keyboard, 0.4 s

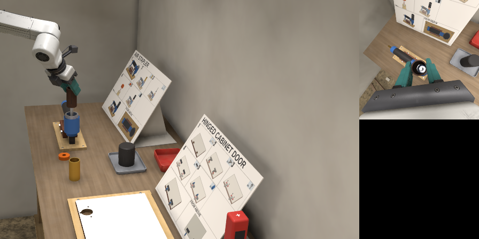R -342 679 1797, 28 80 52, 88 0 -48, 36. Base. Camera 909, 3 39 92, 100 -7 0

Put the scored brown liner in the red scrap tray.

> d56 r47 s13 e5 x36
